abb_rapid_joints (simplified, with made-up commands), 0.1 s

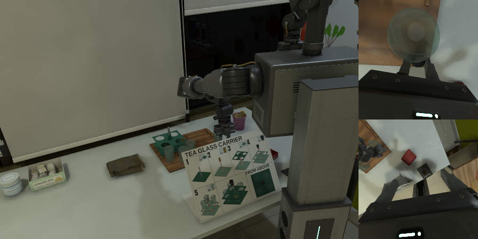R joints 151 7 -123 122 -38 40 -154, 380 -72 491, 0 0 -100, 0 -100 0, 110. L joints 70 28 -106 90 -65 -17 -19, 475 217 42, 0 0 -100, 19 -98 0, 32. Torso joints 819. Base. Camera -916 509 913, 90 -3 -44, -7 -100 -7
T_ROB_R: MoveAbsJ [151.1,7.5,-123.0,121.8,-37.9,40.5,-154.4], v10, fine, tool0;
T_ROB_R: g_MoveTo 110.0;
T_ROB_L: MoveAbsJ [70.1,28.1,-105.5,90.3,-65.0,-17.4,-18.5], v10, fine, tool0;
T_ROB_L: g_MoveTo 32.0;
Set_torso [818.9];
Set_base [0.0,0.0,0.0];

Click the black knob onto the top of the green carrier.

T_ROB_R: MoveAbsJ [151.1,7.5,-123.0,121.9,-37.9,40.5,-154.4], v10, fine, tool0;
T_ROB_L: MoveAbsJ [71.5,28.7,-104.9,92.6,-66.8,-17.0,-16.8], v100, fine, tool0;
T_ROB_L: g_MoveTo 0.0;
